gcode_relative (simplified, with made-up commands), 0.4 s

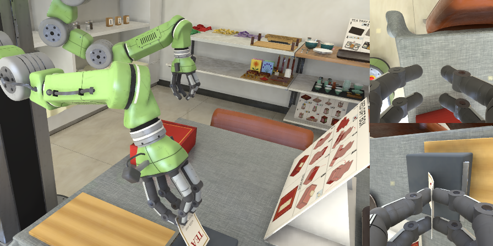R 769 -265 153, 50 0 -87, -87 -1 -50, 0, tips 19 -4 146, 18 7 145, -18 7 145, -18 -5 145. L 448 372 125, 17 2 -98, 98 -7 17, 19, tips 18 18 147, 18 -18 146, -18 -18 147, -18 17 146. Base. Camera 961 -690 551, -39 82 -42, 89 46 6

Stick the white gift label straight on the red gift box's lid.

T1 G91 G1 X4.9 Y0.0 Z20.7
T2 G91 G1 X0.0 Y0.0 Z0.0 A0.0 B0.0 C0.0 S19.5
